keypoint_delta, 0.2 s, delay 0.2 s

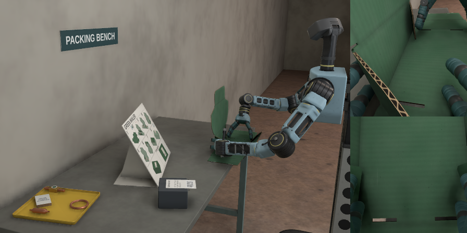R 383 681 2137, -18 87 -46, -93 0 37, 112, tips 19 -66 131, 19 66 131, -19 66 131, -19 -64 132. L 264 679 1977, 13 26 96, 98 9 -16, 82, tips 19 50 131, 19 -49 131, -19 -49 131, -19 50 131. Base. Camera 1493, 0 26 97, 100 -2 0

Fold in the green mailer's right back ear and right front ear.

R510427527524513535510501482t500500500i500500499m500500500r500498499 L504507502483504501512502496t500501500i500508501m500499501r500505499 B500500500
